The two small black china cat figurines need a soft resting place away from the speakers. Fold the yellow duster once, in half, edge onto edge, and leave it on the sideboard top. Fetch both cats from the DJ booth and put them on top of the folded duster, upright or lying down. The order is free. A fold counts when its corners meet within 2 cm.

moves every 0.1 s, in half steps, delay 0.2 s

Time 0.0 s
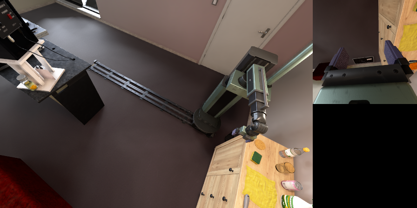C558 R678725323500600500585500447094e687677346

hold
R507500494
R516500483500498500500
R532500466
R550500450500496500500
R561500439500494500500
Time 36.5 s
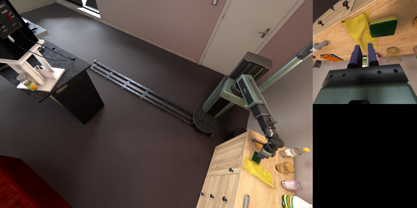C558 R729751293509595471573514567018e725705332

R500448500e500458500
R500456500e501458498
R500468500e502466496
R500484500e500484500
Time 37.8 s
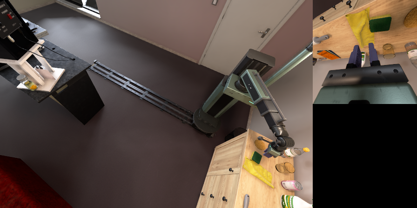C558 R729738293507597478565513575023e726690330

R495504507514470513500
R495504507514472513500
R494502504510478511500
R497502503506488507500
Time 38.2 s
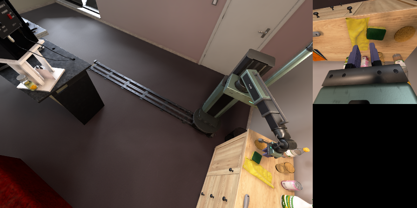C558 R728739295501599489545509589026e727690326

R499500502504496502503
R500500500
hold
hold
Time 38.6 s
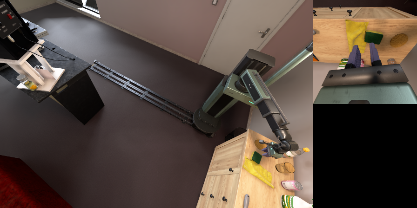C558 R727739296498600494537507593027e728690324

hold
R500504500
R500512500e501512503
R500522500e502522501
R500534500e502534501
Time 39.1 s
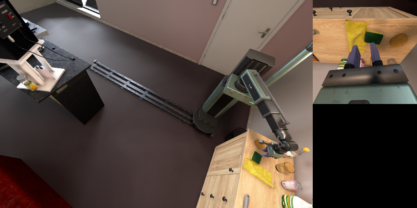C558 R727739296498600494537507593029e728690324

R500544500e500540500
R500552500e500544500
R500558500e500542500
R500556500e500542500
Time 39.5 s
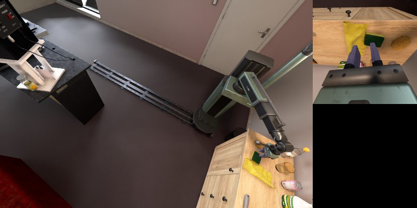C558 R727747296498600494537507593029e728697324

R500556500e500542500
R500556500e500542500
R500558500e500542500
R500556500e500542500
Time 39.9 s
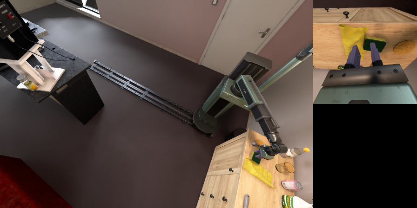C558 R727757296498600494537506593029e728707324

R500554500e502542501
R500556500e500542500
R500554500e500542500
R500556500e500542500
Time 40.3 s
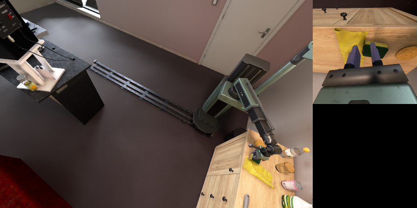C558 R727767296498600494537506593029e728717324

R500556500e500542500
R500556500e500542500
R500550500e502542501
R500540500e501540503
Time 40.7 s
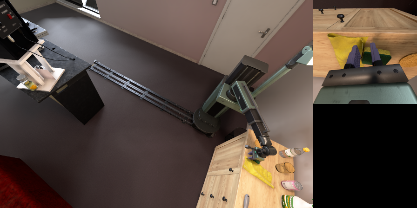C558 R727776296498600494537506593029e728727324

R500524500e501524503
hold
hold
hold
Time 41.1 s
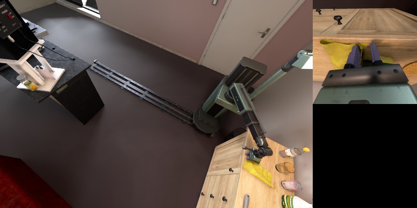C558 R727784296498600494537507593029e728736324

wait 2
R500502500
R500504500
R500506500
R500506500
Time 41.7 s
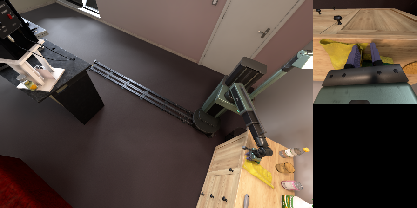C558 R727784296498600494537507593029e728736324

R500506500
R500508500
R500510500
R500508500
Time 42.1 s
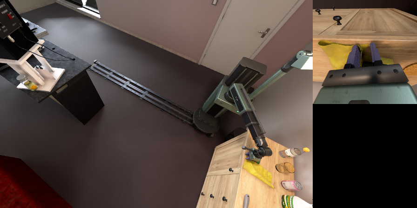C558 R727786296498600494537507593029e728737324

R500508500
R500506500
R500506500
R500500500
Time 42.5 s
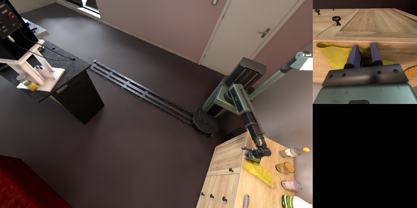C558 R727787296498600494537507593029e728739324

hold
hold
hold
hold
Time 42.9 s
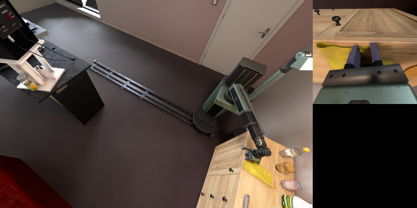C558 R727787296498600494537507593029e728739324

R499500497500500500493
R498500495500500500487
R497500492
R497500492500500500483
R498500495
R498502495500500500495
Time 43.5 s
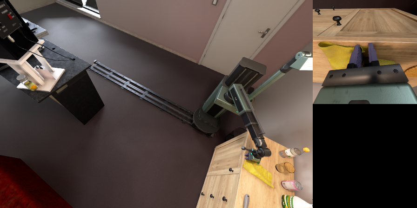C558 R727787295498600494537507593020e728739323

R497502492
R497502492
R497502492
R497502492
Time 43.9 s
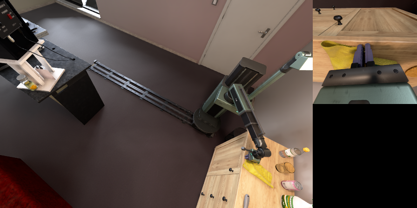C558 R726787294498600493537507593007e727739322

hold
hold
hold
hold
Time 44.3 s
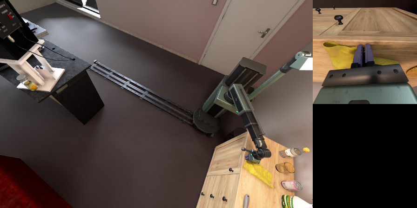C558 R726787293498600493537507593007e727739321

hold
R498498495
R498494495
R499490497
R500492500502500501490
R500498500
hold
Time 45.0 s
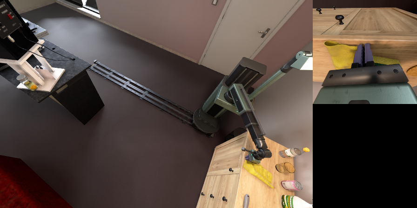C558 R726786293498600493537507593005e727738321

hold
hold
hold
hold
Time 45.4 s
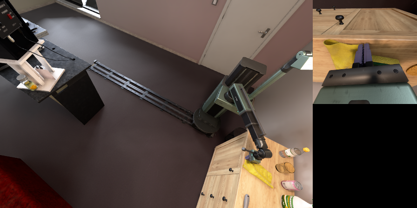C558 R726786293498600494537506593002e727737320

R500500500500500500520
hold
hold
hold
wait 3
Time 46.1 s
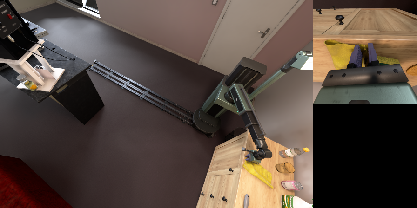C558 R726786293498600494537506593020e727737321

R498496499
R498482499e499482502
R500466500e501466503
R502456501e501458503
R500456500e501456503
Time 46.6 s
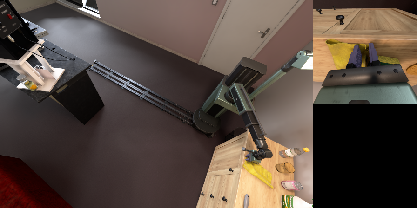C558 R726784292498600494537506593022e727736320

R500464500e499464502
R500482500e501482503
R500496500
hold
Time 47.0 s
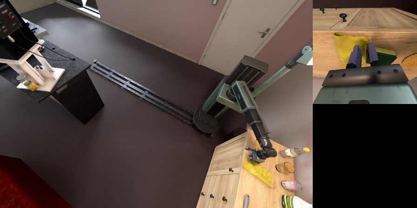C558 R726776293498600494537506593022e727727320

hold
hold
R500498500
R500490500e501490503
R500478500e501478503
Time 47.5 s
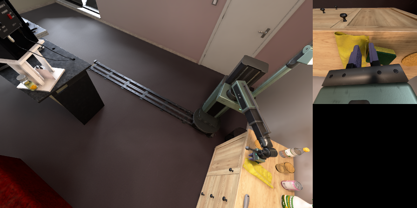C558 R726775293498600494537506593022e727726320

R500466500e501466503
R500456500e501460503
R500446500e501456503
R500442500e501458503
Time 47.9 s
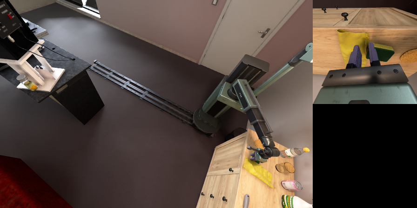C558 R726769293498600494537506593022e727722320

R500442500e501458503
R500444500500500500500e501458503
R500444500e501458503
R500446500e500458500
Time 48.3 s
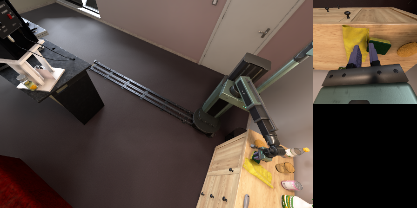C558 R726759293498600494537507593022e727712321

R500446500e500458500
R500444500e500458500
R500444500e500458500
R500446500e500458500
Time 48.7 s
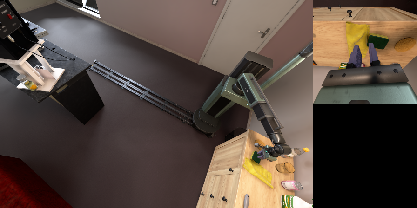C558 R726749293498600493537507593022e727702321

R500448500e500458500
R500458500e500458500
R500474500e500474500
R500492500
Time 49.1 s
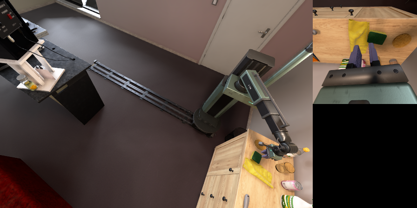C558 R726740293498600494537507593022e727692321

hold
hold
hold
R490498509496512498503
R481498518493524497505
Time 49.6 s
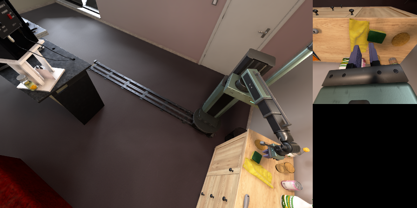C558 R726737293498600494537507593022e727688321

R476498525492530494500
R474498526490532493506
R473498528489534495500
R473498528489534495500
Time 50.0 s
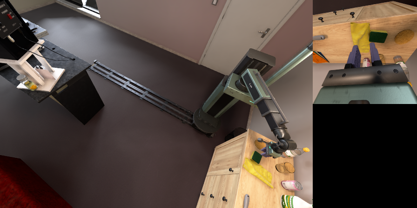C558 R722737296499599490551509586027e724688326

R473498528490534493500
R471498527490534493506
R471496527489534495500
R471496527489534495500
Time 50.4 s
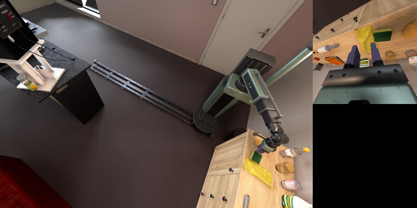C558 R716736302500598481572513568031e718688336

R473496528490534493500
R473496528490534493505
R471496527489534495500
R471496527489534495503
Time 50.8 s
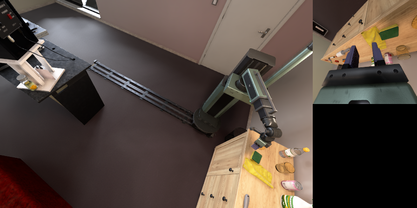C558 R710735307499597474586514548037e714688346

R471496527490534493500
R471494527490534493503
R471494527489534495500
R473494528491534496503
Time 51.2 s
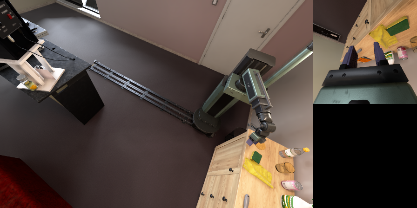C558 R703734314495594466597512519045e710688355

R473494528492534494500
R471494527490534493503
R470494529489534495500
R470494529489534495500
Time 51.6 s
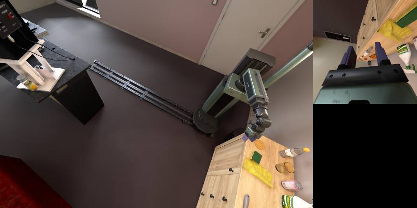C558 R697733320490592461599508492051e708688363

R474496526491532496500
R479496519493526497500
R486498512494514498500
R496498505498504499503
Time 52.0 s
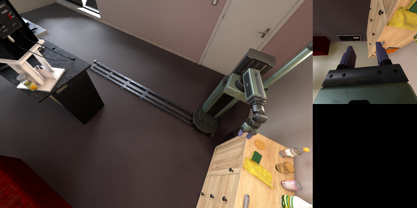C558 R690732326483589458594502466054e706688371

R500500500
hold
hold
hold
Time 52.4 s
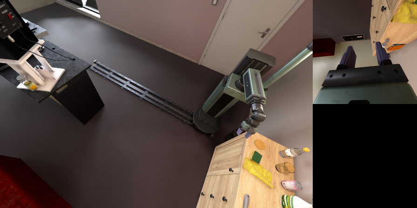C558 R689731328481588457592500460054e705688373

hold
B500499500
B500496500
B500491500
B500485500
